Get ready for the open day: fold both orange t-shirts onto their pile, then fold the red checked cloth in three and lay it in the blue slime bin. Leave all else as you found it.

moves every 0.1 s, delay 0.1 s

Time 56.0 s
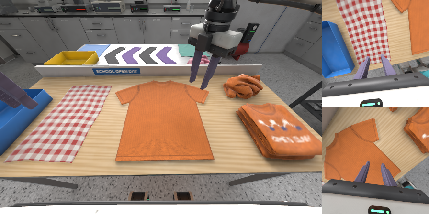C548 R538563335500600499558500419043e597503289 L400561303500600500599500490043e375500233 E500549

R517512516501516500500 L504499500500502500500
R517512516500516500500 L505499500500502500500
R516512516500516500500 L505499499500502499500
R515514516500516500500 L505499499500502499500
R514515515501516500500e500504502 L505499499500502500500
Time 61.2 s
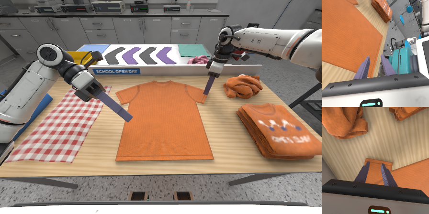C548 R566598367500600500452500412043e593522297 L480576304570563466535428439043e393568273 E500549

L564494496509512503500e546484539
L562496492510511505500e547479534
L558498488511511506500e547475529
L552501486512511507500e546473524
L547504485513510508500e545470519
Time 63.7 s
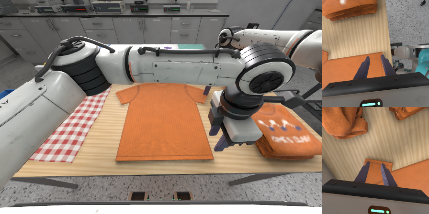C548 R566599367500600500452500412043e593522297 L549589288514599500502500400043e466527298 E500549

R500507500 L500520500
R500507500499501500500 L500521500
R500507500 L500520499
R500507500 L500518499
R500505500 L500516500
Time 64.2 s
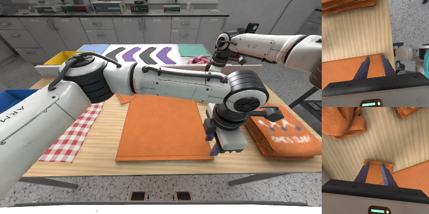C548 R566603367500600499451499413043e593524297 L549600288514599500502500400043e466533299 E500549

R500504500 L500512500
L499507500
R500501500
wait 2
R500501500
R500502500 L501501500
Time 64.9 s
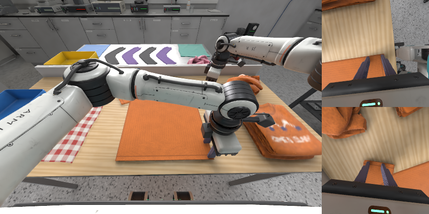C548 R566605367500600500451500413043e593525298 L549604288514599500502500400043e465536299 E500549

R500503500 L501503500
R500504500 L500504500
R500504500 L500503500
R500505500 L500503500
R500506500
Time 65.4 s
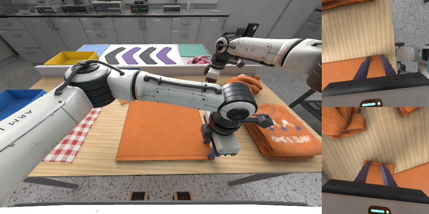C548 R566606367500600500451500413043e593525298 L549605288514599500502500400043e466537299 E500549

R500507500
L501503500
hold
hold
R500508500500500500497 L500503500500500500497
R500507500
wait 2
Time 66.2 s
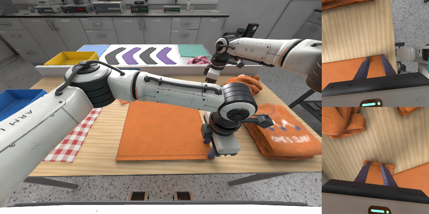C548 R566606367500600500451500413043e593526298 L549605289514599501502500400043e466537299 E500549

R500506500 L500503501500500500497
R500506499499500500497
L500503501500500500497
R500506500500499500497
L500503500500500500497
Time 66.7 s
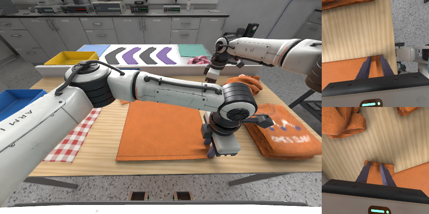C548 R566606367500600500451500413038e592526298 L550605288514599500502500400035e466537299 E500549

R501506499500500500497
L500503500500500500497
R501506500499500500497
L500503501500500500497
R501506500500500500497
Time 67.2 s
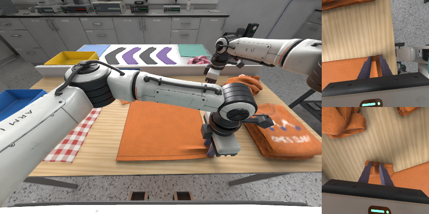C548 R566606367500600500452500413030e593526298 L550605288514599501502500400030e466537299 E500549

L500504501500500500497
R501506499500500500497
L500503500500500500497
R501506500499500500497
L500503500500500501497
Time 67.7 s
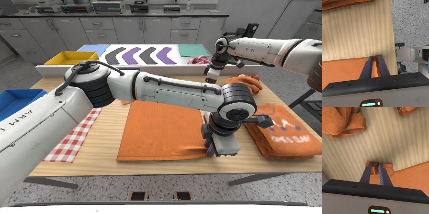C548 R566606367500600500451500413025e593525298 L550605288515599501502500400022e466537299 E500549

R501507500500500500497
L500504501500500500497
R501506499499500499497
L500503501499500500497
R501506500500500500497
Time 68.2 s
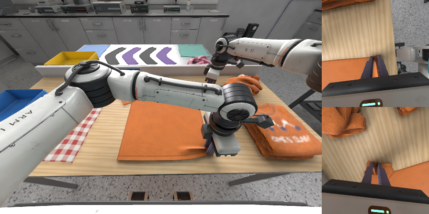C548 R566606367500600500451500413018e592526298 L550605288514599501502500400017e466537299 E500549

L500504500500500500497
R501506500500500500497
L500503500500500500497
R501506500499500500497
L500504500500500500497
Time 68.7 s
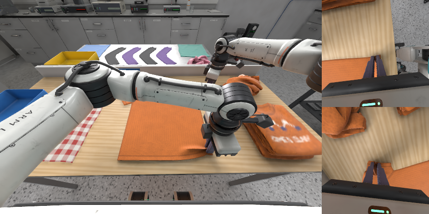C548 R566606367500600500451500413013e593526298 L550605288514599500502500400008e466537299 E500549

R501506499500500500497
hold
R501506500499500500497
hold
R501507500 L499503500500500501507
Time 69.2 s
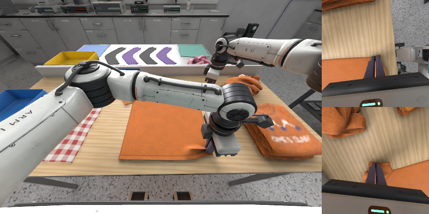C548 R566606367500600500451500413004e592526298 L550605288515599501502500400005e466537299 E500549

hold
L500504500
R501507499500500500507 L500504500499500500500
hold
hold
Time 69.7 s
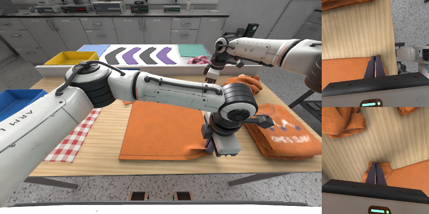C548 R566606367500600500451500413004e593526298 L550605289514599501502500400005e466537299 E500549

hold
R501507500499500500507
hold
hold
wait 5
R500501499501498499505 L499501501500500499505
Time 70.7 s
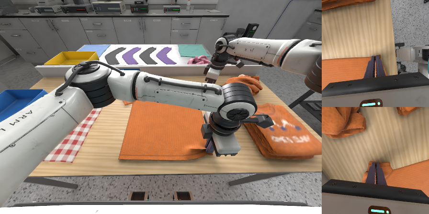C548 R566606367500600500451500413004e592526298 L550605289514599500502500400005e466537299 E500549

R498493498502497499500 L498498502500500498500
R496486497502498500500 L497494502500500498500
R494480497503497500500 L497492501500500497500
R492479497503497500500 L497491502500500497500
R490479498503497500500 L496491503500500497500
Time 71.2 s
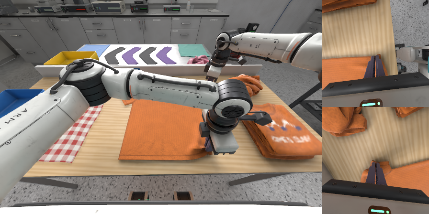C548 R564600366501600503455503411004e595522296 L549603289518598501502500400005e462536300 E500549

R489480498503496499500 L495492502500500496500
R487480498503496499500 L494492502500500496500
R485481498504496500500 L494492502499500496500
R482483498504495500500 L493492502499500496500
R479483498504495500500 L491493501500500495500
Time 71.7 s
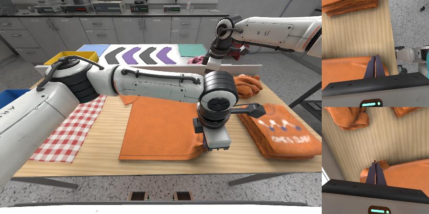C548 R557589364501599510462510408004e597515294 L546598290525597500502500400005e455536301 E500549

R475483498504495499500 L490493501500500495500
R471483498505495499500 L488494501500500495500
R469485498505495499500 L487494501500500495500
R467488499504495500500 L486494500500500495500
R467491499504494500500 L486495500500500495500
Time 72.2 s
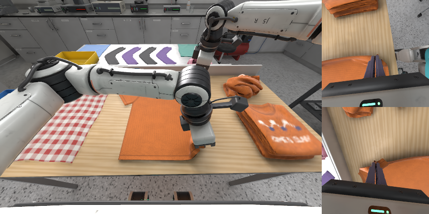C548 R543580363501598519471519406004e592509294 L540594291535594501502500400005e442537302 E500549

R468496499505494499500e483492503 L486497501499500495500
R469501500504495499500 L486499500499500495500
R469507500503495499500 L486501500500500494500
R469512499503494499500 L487502500500500494500
R470515499504494499500 L487504500500500494500
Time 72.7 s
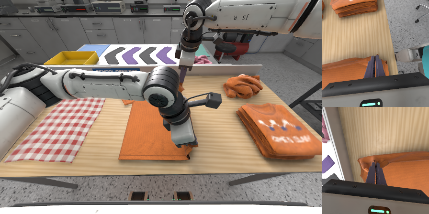C548 R525578362500597526481526405004e582507296 L532592291545590501502500400005e428541300 E500549

R471516500503495499500 L487505500500500493500
R474518500503495499500 L487506500500500493500
R477518500503495499500 L489507500500500494500e475507490
R481517500503496499500 L491507500500500495500e479507490
R483517500502496499500 L492506500500500495500
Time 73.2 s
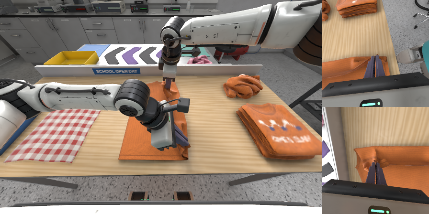C548 R510587362500595532491532406004e572511299 L525595290555583501502500400005e413547295 E500549

R485517500502496499500 L493507500500500495500
R488519500503496498500 L494508500500500495500
R489518500503496499500 L495508500500500495500
R490517500502497499500 L496508499500500496500
R492517500501497499500 L497507500500500497500
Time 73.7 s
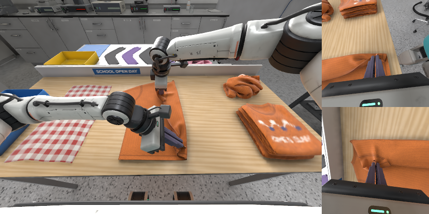C548 R502597362500593536499536407004e565515301 L521599291563577501502500400005e404553289 E500549

R494514500501497499500 L497506500500500497500
R496508499 L498504500
hold
R500501500
hold
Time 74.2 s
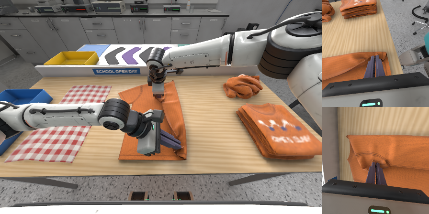C548 R499603362500593538503537407004e562518302 L520602290566575501502500400005e400555286 E500549

R501500500
R502495500 L501498501500500499500
R504490501 L503496501500500498500
R507487501 L503496500500500497500
R508487501499500501500 L503496500500500497500
R509490501 L504497500500500497500
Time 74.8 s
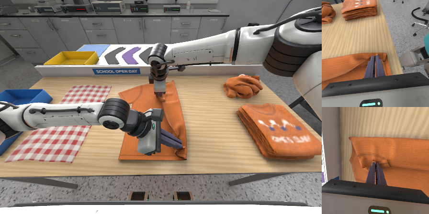C548 R501599362499593537503537407004e565516302 L521601290568573501502500400005e400556285 E500549

R509495501498500500500 L504498500500500496500
R509500501 L503500500500500496500
R508505500499501500500 L503502500500500497500
R507509500 L503504500501500497500
R505509500499500500500 L502504500
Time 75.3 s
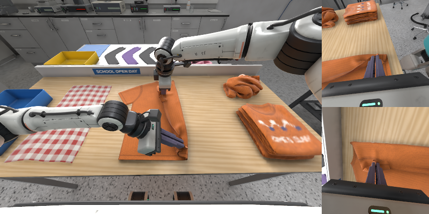C548 R506598362499594535502535406004e569516301 L523600291573568501502500400005e399558284 E500549

R503506500 L501502500500500499500
L500501500
hold
hold
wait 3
R502492501 L501497501500500502500
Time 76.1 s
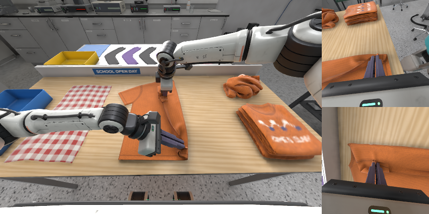C548 R507600362499594534502534406004e570517301 L523601291574567502502500400005e398559283 E500549

R505483502499501500500 L503494501500500504500
R508478502498502501500e504487496 L505493502500500505500
R510476502498503501500e505487496 L505493502500500506500
R513475503498503500500 L506491502500500506500
R516477503497503500500 L507491502500500507500
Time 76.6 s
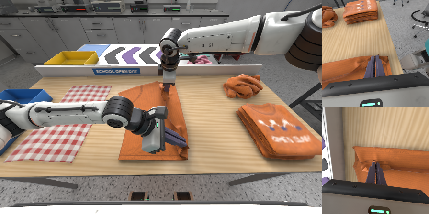C548 R511591363499595532499532405004e572512300 L525598291569572501502500400005e403555288 E500549

R518480503497503501500 L508494502500500508500
R521484503497503501500 L509495502500500508500
R524487502497504501500 L510496503500500508500
R525489502497504501500 L510497502500500508500
R527492502497503500500 L511498502500500508500
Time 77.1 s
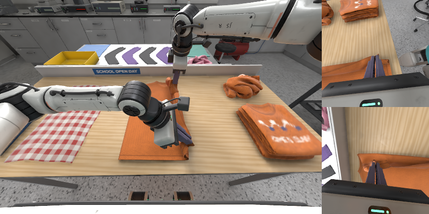C548 R521581365500596527492527404004e579509298 L530595293558582501502500400005e416548296 E500549

R528493502497503500500 L511498502500500508500
R528495502498503500500 L510498501500499507500
R526497502498503501500 L509499501500499506500
R524498501498502500500 L508500501500500505500
R520499501498502500500 L507500501500500504500
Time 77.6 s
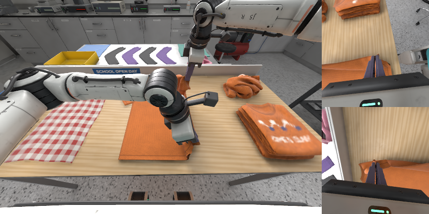C548 R536577366500597522486522403004e587509296 L535594294546589501503500400005e430542301 E500549

R511500500 L504499500
hold
R500500500 L500500500
hold
hold
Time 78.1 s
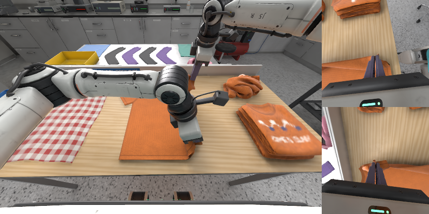C548 R542577366500598521485521403004e590509295 L537594294543591501503500400005e434541301 E500549

hold
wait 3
R493500500501499500500 L497500500500500499500
R487501500 L495500500500500498500
R483502500501498500500 L493500501500500496500
R481503500502498500500 L493501500500501495500
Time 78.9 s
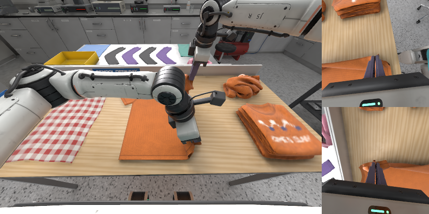C548 R539577366500598522486521403004e589509295 L536594294544590501503500400005e432541301 E500549

R479505500502498499500 L492502500500501495500
R477506499502497499500e485497503 L491502500500500495500
R476508500503497500500 L491502500500500494500
R476509500503497500500 L491502500500500494500
R476513500502497500500 L491503500500500494500e478505492
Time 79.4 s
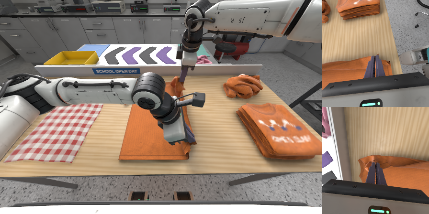C548 R527580366500597526491526404004e582509297 L531594294553585501502500400005e421546298 E500549

R476515500503497499500 L491504500500500494500e479506491
R477517500503497499500 L491505500500500494500
R480518499503497500500 L492505500500500494500
R483519500502497500500 L493506500500500494500
R486518500502497499500 L493507500500500495500
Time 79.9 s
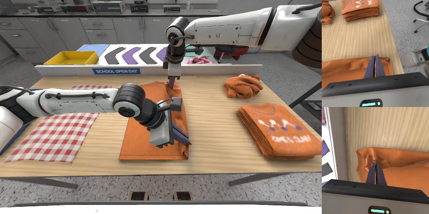C548 R514589366500595530496530405004e574512300 L527597294562578501502500400005e410551292 E500549

R487518500502497499500 L494507500500500495500
R489517500502498500500 L495507500500500495500
R492516500502498500500 L496506500500500496500
R494513500502498500500 L497505500500500497500
R496507499
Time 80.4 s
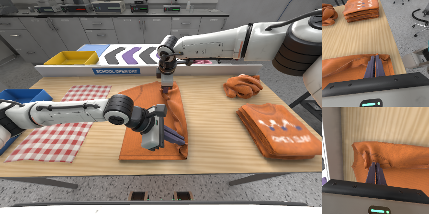C548 R508598366499594534501534406004e569517301 L524600294570572501502500400005e402556286 E500549

hold
R500500500 L500500500
hold
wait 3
R498500500 L498501498
R495501499 L496501497
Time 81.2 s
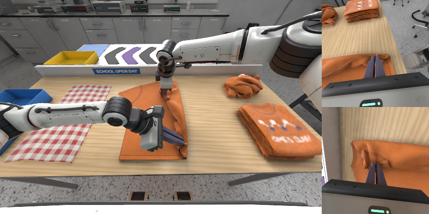C548 R507600366499594535502535406004e568517302 L523601294570571501502500400005e401557286 E500549

R493502498500500499500 L494501496
R492502498 L494501496
R493502498 L494501496
R494501499 L495501496
hold
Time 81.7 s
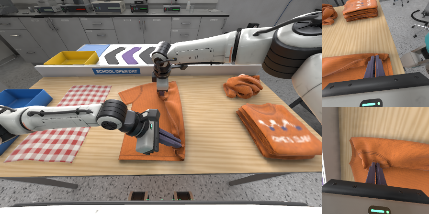C548 R503601364500594534502534406004e565518302 L520601291571571501502500400005e398557283 E500549

hold
hold
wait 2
R497501499500500500528 L497501499500500500527
R494501499 L494501499500500501500
R491501499 L492501499500500502500
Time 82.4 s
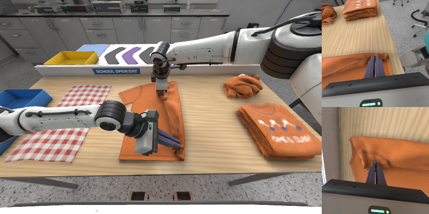C548 R502601364499594534502534406004e564518302 L519601291570571501502500400005e397557283 E500549

R490501500 L491500500500500502500
R489501500501500500500 L489500500500500503500
R487500499 L488501500500500503500
R485500500 L488501500500500503500
R485500500501500500500 L487500500500500503500
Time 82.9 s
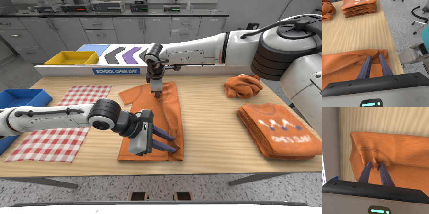C548 R496602364500594535502535406032e559519302 L514602291567574502502500400032e394555281 E500549

R485501500 L487500500500501503500
R486500500 L487500500500501503500
R489500500501500501500 L487499500500500504500
R491499500 L488498500500500504500
R493497499501500500500 L489496501499500504500
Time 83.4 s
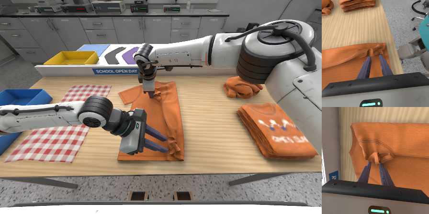C548 R489602364499593536502536407032e552521302 L507602290563578501501500400032e390552278 E500549

R493494498501500500500 L489494501500500504500
R494491497502500500500 L489492501500500503500
R495489497 L490491500500500503500
R495487496 L491490501500500504500
R496486496 L492489501500500504500
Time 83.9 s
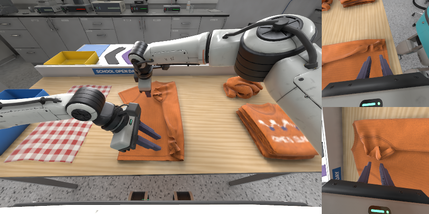C548 R485598363499592539502539408032e550519301 L500598291557582501502500400032e388547277 E500549

R497485496501500500500 L493488501500500503500
R497486495 L493489501499500502500
R498486496 L494489501499500502500
R499487496 L495490501500500503500
R500488496501500500500 L496491501
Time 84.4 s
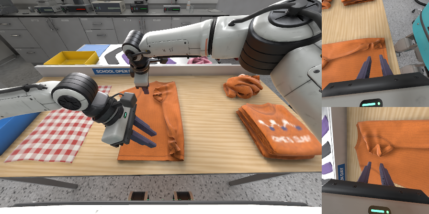C548 R483590360499592539502539408032e550514300 L496592291553585500502500400032e387543277 E500549

R500490497 L496492501500500502500e500491501
R500495499
L500499500
hold
hold
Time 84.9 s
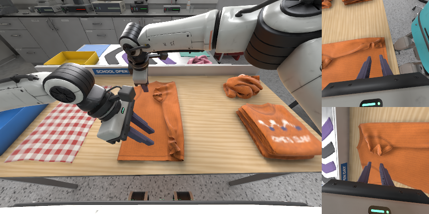C548 R483586359499592540502540409032e550512299 L495589292550586501502500400032e387540278 E500549

R502500500500497499505 L502500499499497501503
R504500501499494498500 L505500499498494501500
R505500502499493498500 L507500499498493502500
R505501502500493497500 L507500498498492502500
R506500502500492497500 L507500498498491502500
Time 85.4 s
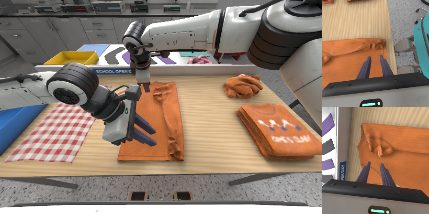C548 R485586360498592539511539409037e552512299 L497589291548588503511497401035e390539280 E500549

R506500503499491497500 L507500498498490503500
R506501503499490497500 L509500498497490503500
R507501502499489496500 L509500498497489503500
R507501502499488496500 L509500497497488503500
R507501503499488496500 L509500497497488503500
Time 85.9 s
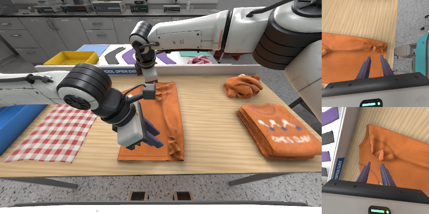C548 R489586361497592538531537412037e555512300 L502589290542590507531493405035e397537287 E500549

R507502503499488495500 L509501497496487503500
R507502503499487495500 L509501498496486504500
R508501503499487495500 L510500498496486504500
R508501502499487495500 L510500498496486504500e522490511
R507502502499486495500 L509501498496486504500e523488509
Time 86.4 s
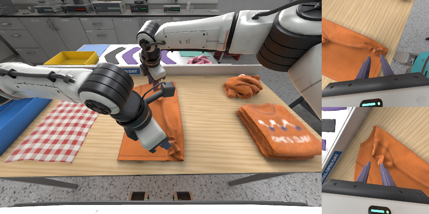C548 R493587363497593535555531422037e559514301 L507589289533594510555490417035e409533294 E500549

R507503502499486495500e505500500 L509500497496486503500e522492508
R507503502499486495500 L508500498496485504500
R506502502500486495500 L508501498496485504500
R506504501499486495500 L508502498496486504500
R506503501499486495500 L507501498496486504500
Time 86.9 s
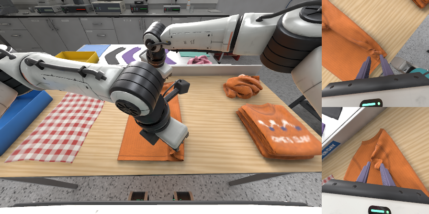C548 R496589364496594533577524440037e561514301 L512590288523597511577489437035e422529299 E500549

R506503501499486495500 L507500499496486504500
R505504501499486495500 L507500499497486503500
R505504501499487495500 L506502499497486503500
R505504501499487495500 L505503499496486503500
R504505501499487495500 L505503499496487503500
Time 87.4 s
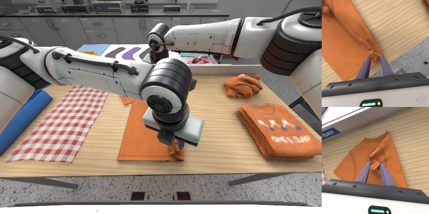C548 R499591364497595531592515463037e563516302 L515590287513599509592491461035e433527301 E500549

R504506501499488496500 L505505499497488503500
R503507500500489496500 L504506500497488503500
R503506500500489496500 L504507500497489503500
R503506500499490496500 L504508500497490503500
R503505501499491497500 L503507499497490503500
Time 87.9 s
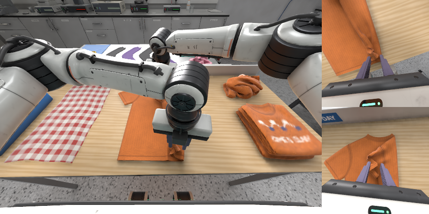C548 R501594364498596529599507485037e563518302 L518593287506600505599495483035e440527302 E500549

R502506500499491497500 L502506500498491502500
R502505500500492497500 L502506500498492502500
R501505500500493497500 L502506500498492502500
R501504500500494498500 L502505500498493502500
hold
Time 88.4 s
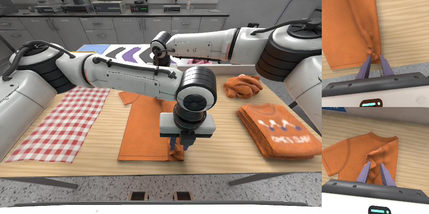C548 R502597365499596528600501500037e563520302 L519597287501600501600499500035e445529302 E500549

R501500500500499499500
L500500500
hold
R500500501 L500501500
R499502501 L500503500
R498505501 L500504500
